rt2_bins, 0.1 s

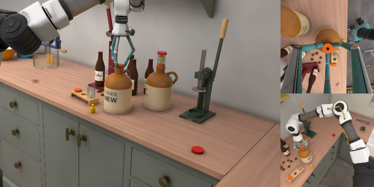R 552 -359 236, 0 0 -100, -50 87 0, 34, tips 0 -22 198, 21 12 198, -21 13 198. Camera -819 -858 598, 91 26 -33, 29 -95 7

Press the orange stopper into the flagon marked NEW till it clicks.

0 128 128 128 128 128 128 225 128 117 132 143 137 135 113 137 135
